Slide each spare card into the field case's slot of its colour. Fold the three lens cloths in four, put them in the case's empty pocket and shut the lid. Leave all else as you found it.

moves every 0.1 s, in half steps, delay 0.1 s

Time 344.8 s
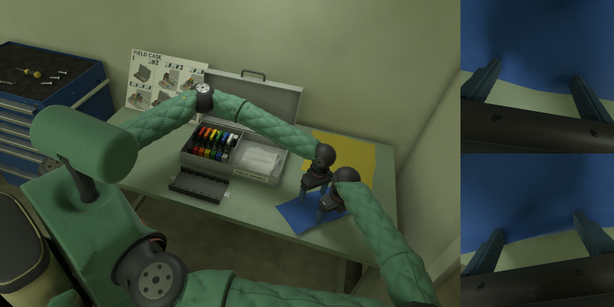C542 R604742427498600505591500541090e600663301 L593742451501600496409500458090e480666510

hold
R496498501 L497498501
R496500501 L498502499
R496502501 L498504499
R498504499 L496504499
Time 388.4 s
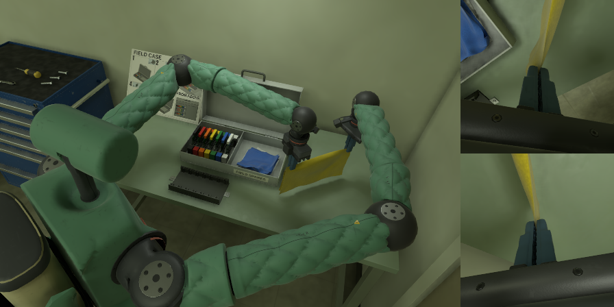C542 R627705480500600500461500592002e599652356 L567705455500600500539500408002e460644522

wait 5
R500502494502500501500 L500502494
R502508488504500499500 L502508488504500501500
R504514482506500502500 L505514481506500502500
R506516479508500503500 L506516477508500503500
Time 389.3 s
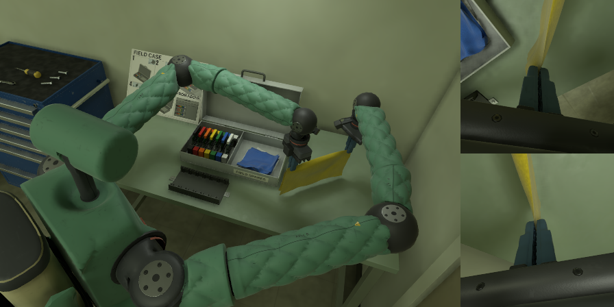C542 R628706479500600501461499592002e600652354 L568706454499600501539501408002e462645521

R509518476509500503500 L507520475508500503500
R509520476511500504500 L507522475509500503500
R508520473511500506500 L507522475509500503500e541506468
R508522473509500503500 L509522474511500504500e543502464
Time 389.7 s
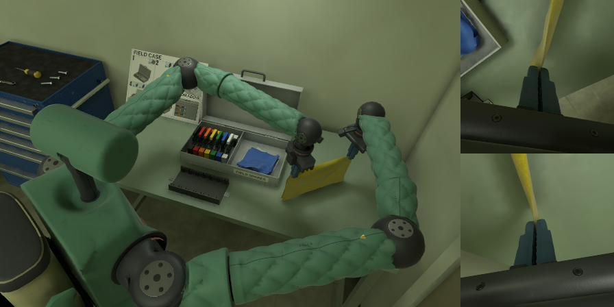C542 R630710475497600508461492592002e601656346 L570711449497600507539507408002e467645517

R508522473511500504500 L509520474511500504500
R507522475511500504500 L508522473511500504500
R509522474512500507500 L508520473513500505500
R509520476513500505500 L508522473513500505500
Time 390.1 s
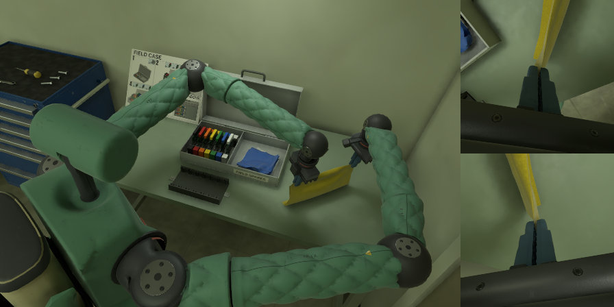C542 R632716469494599515462484591002e603661338 L572716444494599514539516409002e474643510

R509520474513500505500 L509522474513500505500
R508520473513500505500 L509520476513500505500
R507522475512500507500 L507520475513500505500
R509520474514500507500 L508522473513500505500
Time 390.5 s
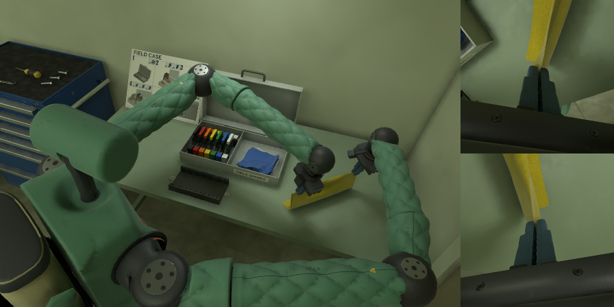C542 R634721464490597524462474589002e604666328 L574721438490597524538526411002e482643502

R509522476515498505500 L508522473512500507500
R509520474513500505500 L508520473514500507500e543510445
R507520475513500505500e500524477 L509520476515500505500e540510447
R508520473513500505500 L509520476513500505500e544514443
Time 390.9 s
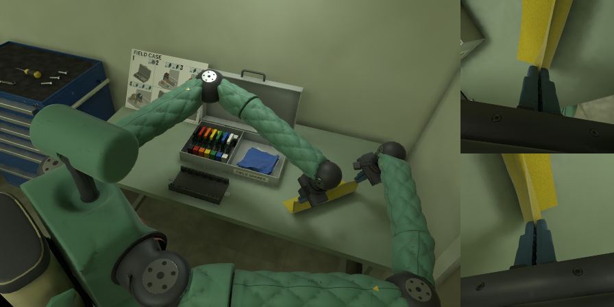C542 R636726459486593533463464586002e604671320 L577726433486593533537535414002e489644493

R508518473515500505500 L508522473513500505500
R508522473512500507500 L508522473513500505500
R509522476512500507500 L508522473513500505500
R509520476513500505500 L509522476513500505500
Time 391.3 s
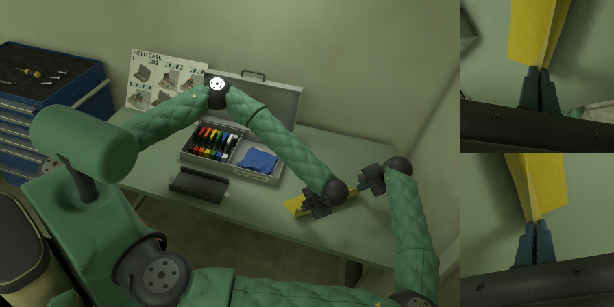C542 R639731453482589542465455582002e603675311 L579731427483589542535545418002e496645483

R507520475515500505500 L507520475513500505500
R508518473515500505500 L507520475513500505500
R506518477512500507500 L506518477512500507500
R507516481509500503500 L506516479511500506500
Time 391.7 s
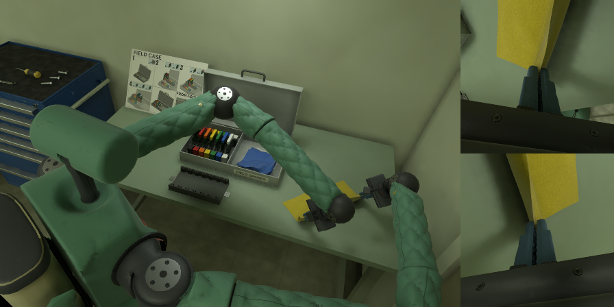C542 R641736448479584550467445577002e601680304 L581736422479584550533554423002e502647474

R505512487508500503500 L504512484508500503500
R501506490506500502500 L501508490506500502500
R498500493
R497498497
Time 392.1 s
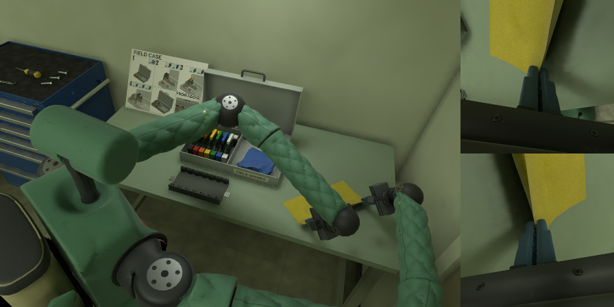C542 R643739444477580555469440574002e601683300 L583739419477580555532559426002e505650467

hold
hold
R498496499500500500514 L498498499500500500515
hold
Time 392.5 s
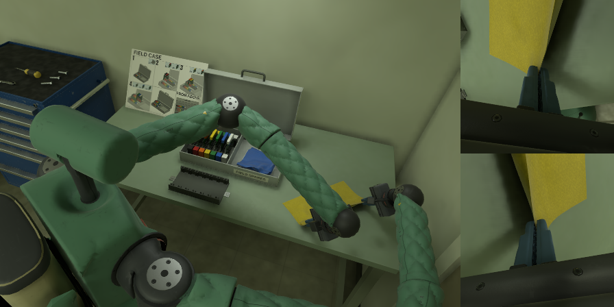C542 R642739444477580555469440574002e600683299 L583739418476580555531560426002e505650466

hold
hold
hold
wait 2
R501496492 L501496490
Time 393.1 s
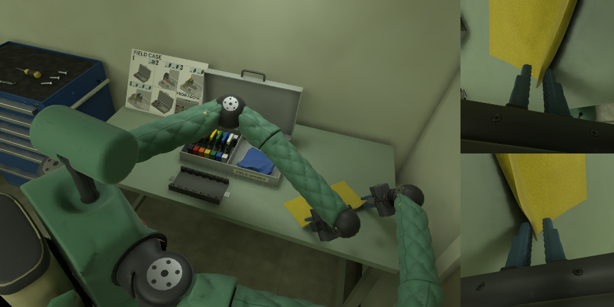C542 R643739444477580555469440574016e600683299 L583739418476580555531560426017e506650466

R507494479 L507496479
R513488464498500499500 L512490466499502497500e519512460
R514480456494502498500 L514480462497504497500
R510464461488506493500 L511464474489506494500
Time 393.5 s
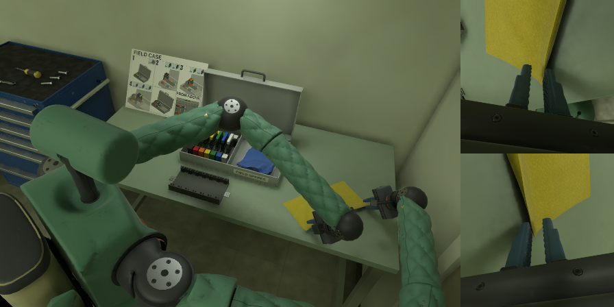C542 R644739440477580555469440574016e600683297 L585739415477580555531559426017e507650463

R503450474480510491500 L503452497479508493500
R496440488474512491500 L498442516474512491500
R494438494472512490500 L494440523472514490500
R492444493474514491500e506464530 L494446528474514491500e470492559
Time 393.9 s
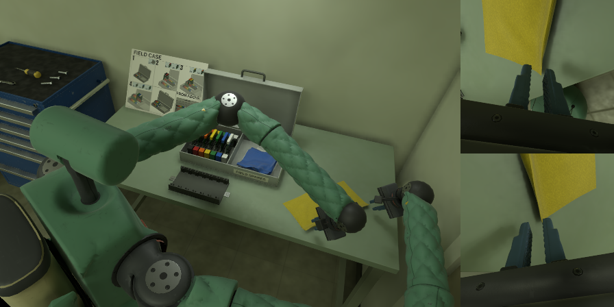C542 R646731434484587546471451582016e599678295 L586731413484587546529549418017e503647469

R491454490477516494500e505464527 L495454532477516492500
R487460489481520495500e503474520 L495462538481522495500
R481468493482524498500 L493470544482524496500
R478476496484526498500 L494476551484526496500
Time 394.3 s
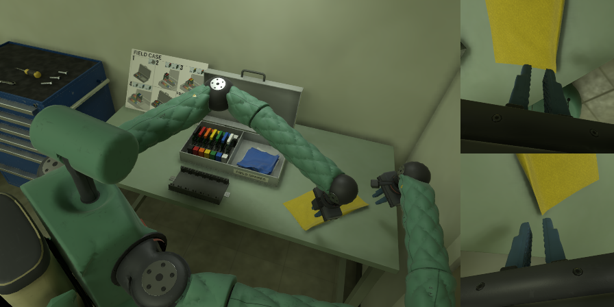C542 R644721432493594532479467592016e600670297 L586721419494595532520533408017e495643483

R475482499485526499500 L495482556486526497500
R473486499487528500500 L495486556488528498500
R473484499489528500500 L496486552489528500500
R471486498489528500500 L498488552489530500500
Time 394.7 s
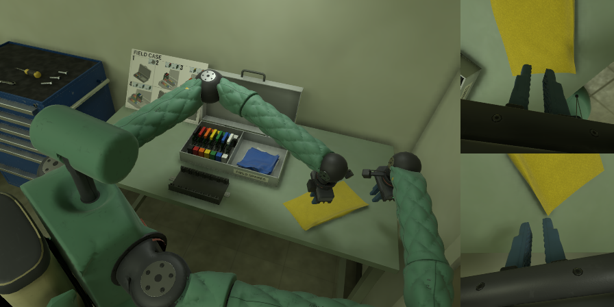C542 R640718432499597523497477597016e600667299 L585718430501597523503523403017e487645496

R470488502489528500500 L499488551489528500500
R467488503489528502500 L501488551489528500500e478522532
R466488507490528503500 L502488547489528500500
R466490505490530503500 L505490546491530501500
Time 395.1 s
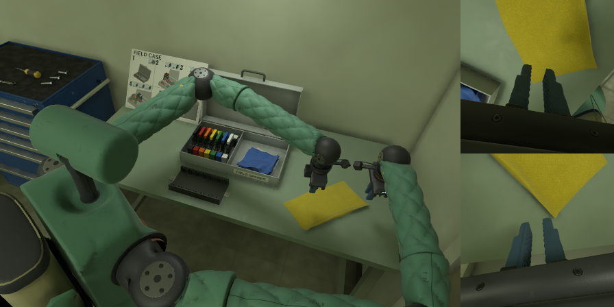C542 R634716432502599515517485597016e600664301 L586716441504599514483515403017e480648505

R469492504490530503500e504488529 L505494540491530501500
R468492499492530504500 L508494537491530501500
R470494500494528504500 L510496531493530502500
R471498498494528504500 L511498527495528502500
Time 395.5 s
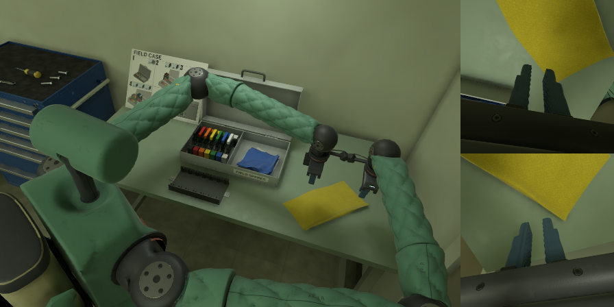C542 R628715433502600509538491592016e600661304 L588715449505600507462508408017e476652511

R471500498494530504500 L515500524496528501500
R474502497497530503500 L514502520496530501500
R474504497497530503500 L515504516496530501500e516526491
R475506493499530502500 L517506512497530501500e520524486
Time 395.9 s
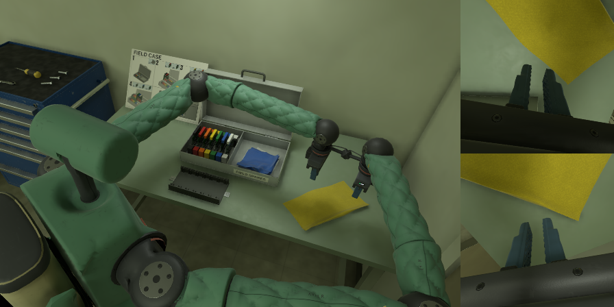C542 R623715433501600505556496582016e601661305 L591715455505600502444504418017e476656512

R474506495499530502500 L518508509498530499500e523522483
R477508494499530502500 L519510507498532499500
R477506498499530504500 L519508505498530499500
R477508498499530504500 L518508504497530501500
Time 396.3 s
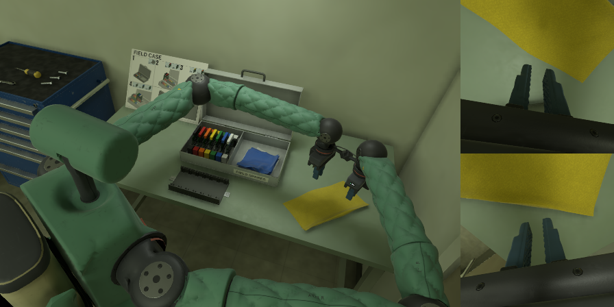C542 R619717432500600504573497569016e600661304 L595718457504600499427502432017e477658511

R477508500499530502500 L516508502497530501500
R478506501499528502500 L515508501498530499500
R482504502499526502500e502498511 L515506499500526500500
R484502503501520503500 L511502500500520500500
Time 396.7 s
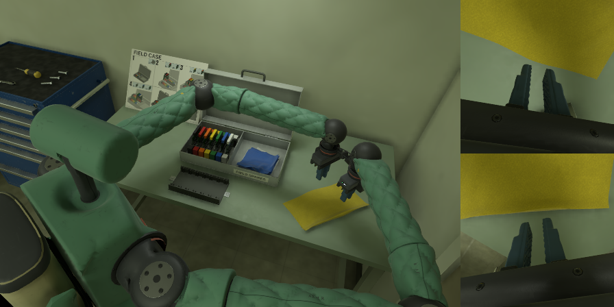C542 R615720432499600504586499552016e600662304 L599720457503600496414501449017e480662509

R487502502502516501500 L507500498500514500500
L503498499500508500500
R496498501 L499498497
hold
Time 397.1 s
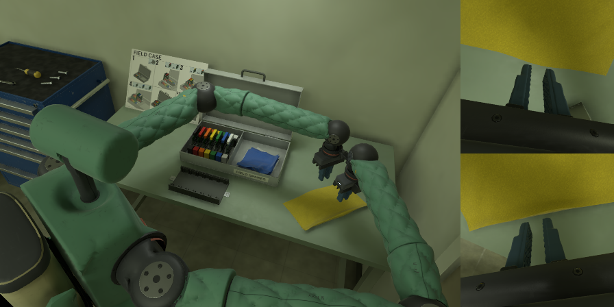C542 R613721432499600504591499541016e600661304 L602721457502600496409500459017e482664507

hold
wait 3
R496494501 L496496501
hold
hold
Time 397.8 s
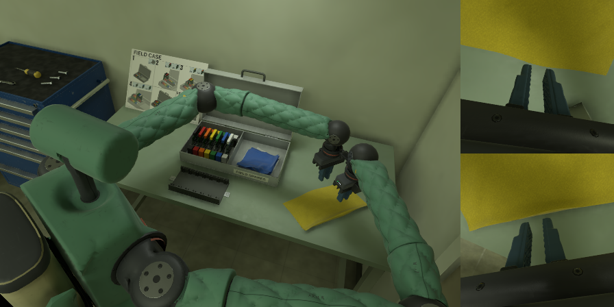C542 R613721432499600504591499541016e600661304 L601721457502600496409500459017e482664507

L497496501
hold
R498500499498502499540 L496498499498500499540
R498508499497502501540 L497504497498500499540
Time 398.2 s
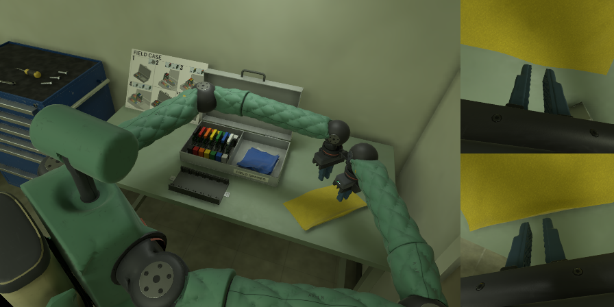C542 R613721432499600504591499541016e600661304 L601721457502600496409500459017e482664507

R496516499499500502540 L497512497500500500540
R494522498500498500540 L496522494500500500540e515516486
R495526496500498500532 L495528492500498500533
R495530496 L495530492
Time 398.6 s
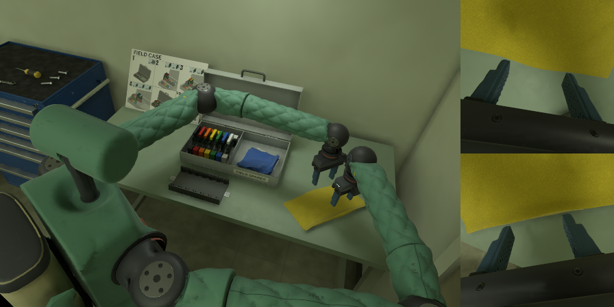C542 R612725432498600503591500541075e601663304 L601725456502600495409500459080e482665507

R497534497 L495534492
R497534497 L496534494500498500500
R497536497501498498500 L497536497
R496536499 L499536497
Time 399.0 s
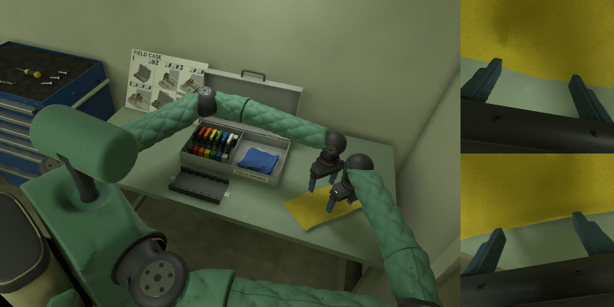C542 R612732431498600503591501542088e601665304 L601732455502600496409500457088e483669507

R496534499 L497534497
R497530501 L496530499e513524488
R496524501 L496524501
R496518501 L497518501
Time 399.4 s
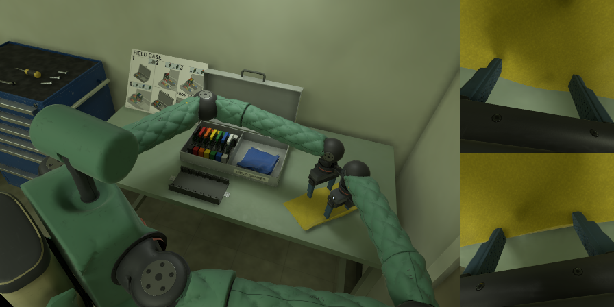C542 R612740431498600504591500542088e601668304 L601740455502600496410500457088e483673507

R496512499 L498514499
R498504499
hold
L496496501
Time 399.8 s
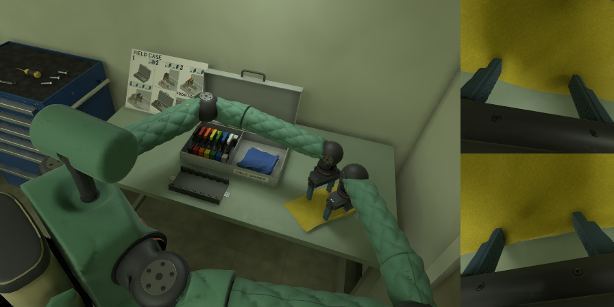C542 R612743431498600504591500542088e601670304 L601743455502600495410500457088e483675507

hold
hold
R497500501 L498500499
L498502499
R498502499 L498504499
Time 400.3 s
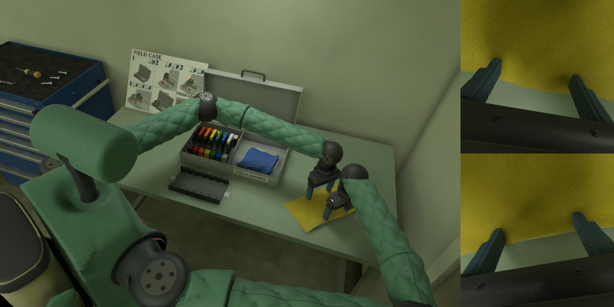C542 R612743431498600504591500542088e601670304 L601743455502600496410500457088e483675507

R498502499 L498502499
R496502499 L496504499
R496502501 L496504499
L496504501
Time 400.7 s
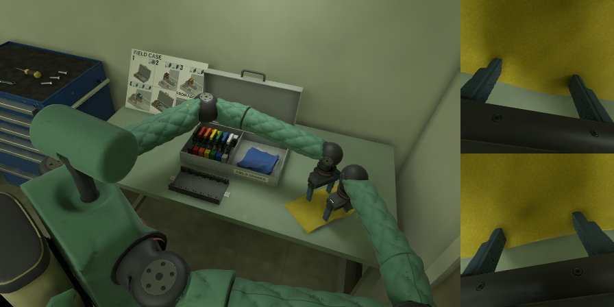C542 R612744431498600504591500542088e601670304 L601744454502600496410500457088e483676507

hold
hold
R498500499500500500490 L498504499500500500490
R498502499500500500490 L498504499500500500490
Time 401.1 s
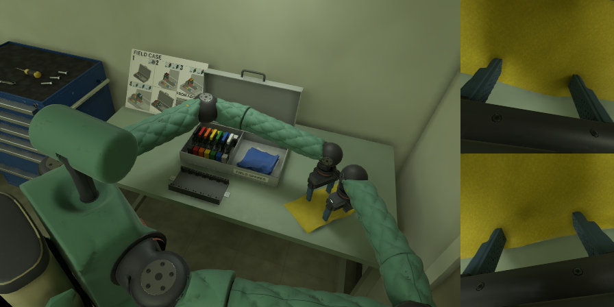C542 R612744431498600504591500542088e601670304 L601744454502600496410500457088e484676507

R498502499500500500490 L496504499500500500490
R497502501500500500490 L496504499500500500490
R497502501500500500490 L496504501500500500490
R498502499500500500490 L496502501500500500490
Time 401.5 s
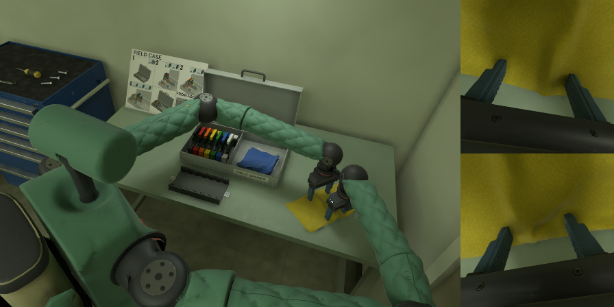C542 R612744431498600504591500543068e601670304 L601744454502600496410500457069e484676507

R496502499500500500490 L497504501500500500490
R496502499500500500490 L498502499500500500490
R498504499500500500490 L496502499498500499490
R497502501500500500490 L496504499498500499490
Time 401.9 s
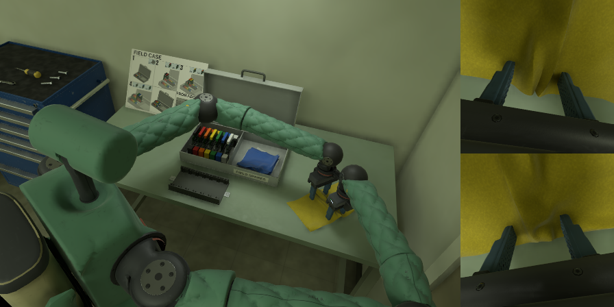C542 R612744431498600504591500543058e601670304 L601744454502600496410500457050e484676507

R497502501500500500490 L496504501500500500490
R498502499500500500490 L497504501500500500490
R496504499500500500490 L498502499500500500490
R496502499500500500490 L496502499500500500490
